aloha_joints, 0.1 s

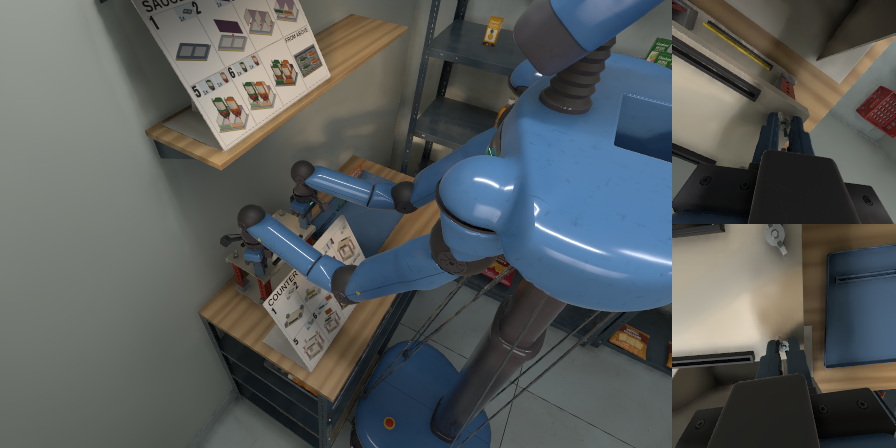R joints -20 34 69 0 -102 16, 599 -31 1032, 0 0 -100, 7 -100 0, 12. L joints -2 29 76 0 -105 -156, 604 200 1030, 0 0 -100, -38 92 0, 16. Torso joints 839. Base. Camera 54 691 1984, 35 -59 -73, -85 -53 2
[-0.031, 0.507, 1.334, -0.004, -1.841, -2.720, 0.17, -0.341, 0.591, 1.199, 0.003, -1.787, 0.275, 0.13, 0.839, 0.000, 0.000, 0.000]

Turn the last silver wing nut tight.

[-0.031, 0.512, 1.324, -0.004, -1.838, -2.746, 0.12, -0.339, 0.593, 1.193, 0.004, -1.787, 0.780, 0.13, 0.839, 0.000, 0.000, 0.000]
